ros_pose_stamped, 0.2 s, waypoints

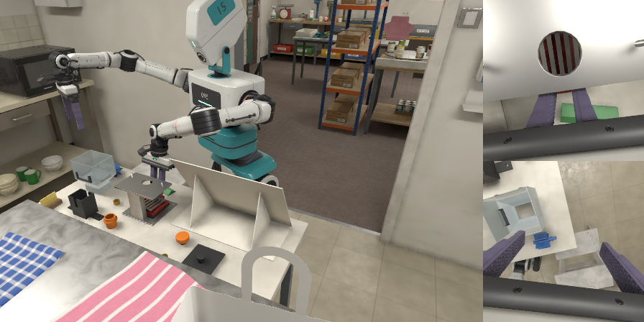R 570 -380 278, 0 0 -100, 0 -100 0, 128. L 423 19 55, 18 0 -98, 39 -92 7, 23. Base. Camera 889 1083 810, -57 -66 -48, -76 66 0
right_pose: {position: {x: 0.5701, y: -0.3798, z: 0.2778}, orientation: {x: -1.000, y: 0.000, z: 0.000, w: 0.000}}
right_gripper: {position: 0.1280}
left_pose: {position: {x: 0.4229, y: 0.0191, z: 0.0554}, orientation: {x: 0.976, y: 0.200, z: 0.086, w: 0.020}}
left_gripper: {position: 0.0231}
base: {forward: 0.0000, left: 0.0000, turn_left: 0.000}

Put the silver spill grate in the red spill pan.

left_pose: {position: {x: 0.4231, y: 0.0191, z: 0.0514}, orientation: {x: 0.974, y: 0.201, z: 0.099, w: 0.029}}
left_gripper: {position: 0.0000}
base: {forward: 0.0003, left: 0.0000, turn_left: 0.001}
